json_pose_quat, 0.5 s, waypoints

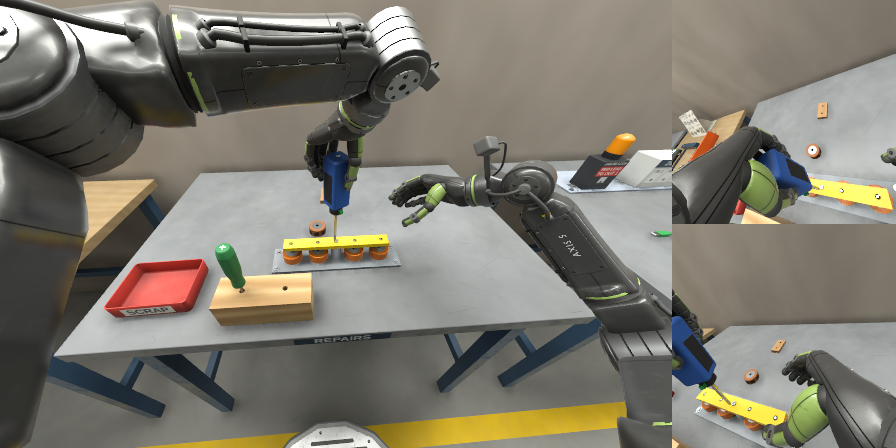R 504 -183 157, -2 75 -67, 100 4 1, 72, tips 15 3 124, 21 91 125, 4 90 125, -12 91 121, -27 90 109. L 497 -43 246, 2 0 -100, -84 -55 -2, 36, tips 12 -21 124, 22 -71 126, 6 -73 125, -13 -72 122, -27 -69 109. Base. Head -4 41. Camera 107 -8 462, 76 -5 -65, -7 -100 0
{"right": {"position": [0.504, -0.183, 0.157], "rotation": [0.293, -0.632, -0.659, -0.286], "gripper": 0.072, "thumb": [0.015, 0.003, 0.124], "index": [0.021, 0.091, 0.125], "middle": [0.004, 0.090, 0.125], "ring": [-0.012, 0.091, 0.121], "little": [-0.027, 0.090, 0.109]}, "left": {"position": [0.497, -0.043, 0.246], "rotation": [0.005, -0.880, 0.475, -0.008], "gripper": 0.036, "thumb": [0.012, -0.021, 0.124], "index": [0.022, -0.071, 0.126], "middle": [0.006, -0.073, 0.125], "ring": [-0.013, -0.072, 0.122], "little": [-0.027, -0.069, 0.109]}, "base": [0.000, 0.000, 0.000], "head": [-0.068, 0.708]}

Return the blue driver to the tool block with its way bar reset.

{"right": {"gripper": 0.073, "ring": [-0.012, 0.092, 0.121], "little": [-0.028, 0.093, 0.109]}, "left": {"position": [0.497, -0.043, 0.251], "rotation": [0.005, -0.867, 0.498, -0.007], "gripper": 0.020, "thumb": [0.018, -0.056, 0.112], "index": [0.021, -0.055, 0.121], "middle": [0.005, -0.064, 0.123], "ring": [-0.012, -0.064, 0.119]}}
